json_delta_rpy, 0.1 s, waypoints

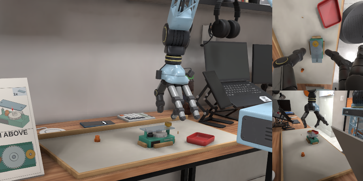R 599 -51 139, 5 -1 -100, -96 27 -5, 62, tips 0 -51 176, 30 125 156, 0 35 178, -30 125 156. Base. Camera -203 962 422, 68 -71 -16, -72 -70 5

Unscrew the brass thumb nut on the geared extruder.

{"arm": {"position": {"x": -1.2, "y": -3.6, "z": -6.2}, "rotation": {"roll": -0.1, "pitch": -0.6, "yaw": 0.7}, "grip": 0.36, "thumb": {"thumb_x": 0.0, "thumb_y": 7.5, "thumb_z": 0.0}, "middle": {"middle_x": 0.0, "middle_y": -1.8, "middle_z": 0.0}, "ring": {"ring_x": 0.0, "ring_y": 0.0, "ring_z": -0.1}}, "base": {"forward": -0.3, "left": 0.0, "turn_left": 0.0}}
